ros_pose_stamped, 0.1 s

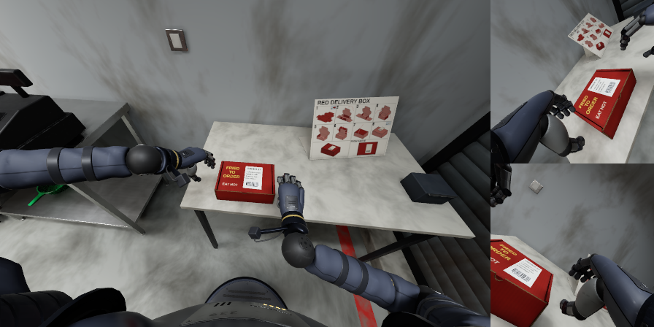R 442 -98 153, 67 -1 -74, 74 -1 67, 49, tips 15 15 124, 21 79 125, 4 79 125, -13 80 122, -27 81 110. L 479 173 187, 15 -10 -98, -82 54 -18, 50, tips 15 -14 124, 21 -79 125, 4 -79 126, -13 -80 122, -27 -82 109. Base. Camera 126 7 645, 66 4 -75, 6 -100 0
right_pose: {position: {x: 0.4422, y: -0.0976, z: 0.1531}, orientation: {x: 0.666, y: 0.654, z: 0.250, w: 0.256}}
right_gripper: {position: 0.0491}
right_thumb: {thumb_x: 0.0147, thumb_y: 0.0147, thumb_z: 0.1240}
right_index: {index_x: 0.0214, index_y: 0.0786, index_z: 0.1251}
right_middle: {middle_x: 0.0036, middle_y: 0.0790, middle_z: 0.1250}
right_ring: {ring_x: -0.0128, ring_y: 0.0795, ring_z: 0.1219}
right_little: {little_x: -0.0271, little_y: 0.0813, little_z: 0.1096}
left_pose: {position: {x: 0.4792, y: 0.1729, z: 0.1868}, orientation: {x: -0.474, y: 0.876, z: -0.080, w: 0.044}}
left_gripper: {position: 0.0497}
left_thumb: {thumb_x: 0.0146, thumb_y: -0.0144, thumb_z: 0.1242}
left_index: {index_x: 0.0212, index_y: -0.0791, index_z: 0.1252}
left_middle: {middle_x: 0.0036, middle_y: -0.0791, middle_z: 0.1255}
left_ring: {ring_x: -0.0128, ring_y: -0.0796, ring_z: 0.1218}
left_little: {little_x: -0.0272, little_y: -0.0816, little_z: 0.1093}
base: {forward: 0.0000, left: 0.0000, turn_left: 0.000}

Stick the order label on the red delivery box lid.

right_pose: {position: {x: 0.4435, y: -0.0990, z: 0.1524}, orientation: {x: 0.667, y: 0.654, z: 0.250, w: 0.255}}
right_gripper: {position: 0.0493}
right_thumb: {thumb_x: 0.0148, thumb_y: 0.0150, thumb_z: 0.1240}
right_index: {index_x: 0.0214, index_y: 0.0783, index_z: 0.1252}
right_middle: {middle_x: 0.0037, middle_y: 0.0786, middle_z: 0.1250}
right_ring: {ring_x: -0.0128, ring_y: 0.0792, ring_z: 0.1219}
right_little: {little_x: -0.0271, little_y: 0.0809, little_z: 0.1096}
left_pose: {position: {x: 0.4808, y: 0.1712, z: 0.1848}, orientation: {x: -0.472, y: 0.877, z: -0.076, w: 0.043}}
left_gripper: {position: 0.0503}
left_thumb: {thumb_x: 0.0147, thumb_y: -0.0139, thumb_z: 0.1242}
left_index: {index_x: 0.0212, index_y: -0.0793, index_z: 0.1252}
left_middle: {middle_x: 0.0036, middle_y: -0.0791, middle_z: 0.1256}
left_ring: {ring_x: -0.0127, ring_y: -0.0798, ring_z: 0.1218}
left_little: {little_x: -0.0273, little_y: -0.0817, little_z: 0.1093}
